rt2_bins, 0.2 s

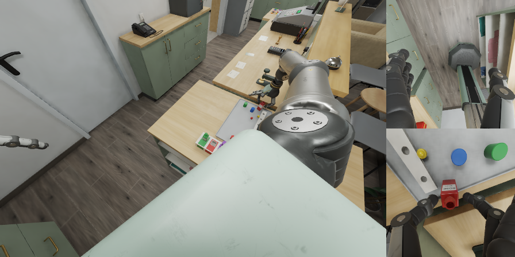R 308 -813 926, 3 0 -100, 100 -3 3, 41, tips 0 -30 145, 23 103 129, 0 28 147, -23 102 129. L 491 268 1254, 0 0 -100, 0 -100 0, 126, tips 0 76 145, 23 -74 147, 0 -74 147, -23 -74 147. Base. Head -38 57. Camera 109 -45 1577, 43 -33 -84, -62 -79 0

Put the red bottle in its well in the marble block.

0 128 128 128 128 128 128 172 128 129 128 128 128 128 128 127 128 128 128 128 128 128 128 128 128 128 0 128 128 128 128 128 128 128 128 128 128 128 128 128 128 128 128 128
